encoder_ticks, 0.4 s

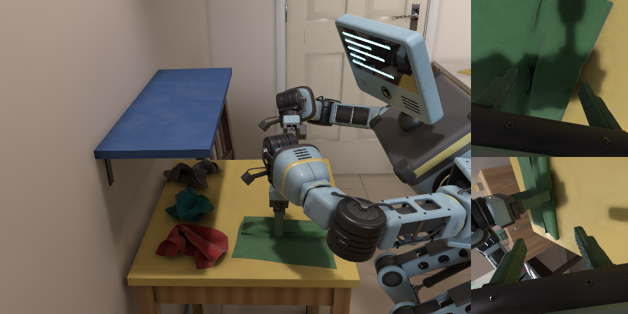R joints 119 42 -58 114 -70 63 -111, 499 -39 120, 0 82 -57, 0 -57 -82, 66. L joints 140 34 -86 102 99 -98 63, 537 140 33, 1 0 -100, -10 -100 0, 84. Torso joints 173. Base. Camera 561 1156 715, 8 -90 -44, -100 -6 -5
3397,2531,1391,3342,1253,2768,785,66,3641,2432,1075,3207,3175,936,2769,84,173,0,0,2048

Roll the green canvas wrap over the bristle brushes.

3397,2531,1391,3342,1253,2768,785,66,3622,2431,1068,3215,3156,951,2775,84,173,0,0,2048
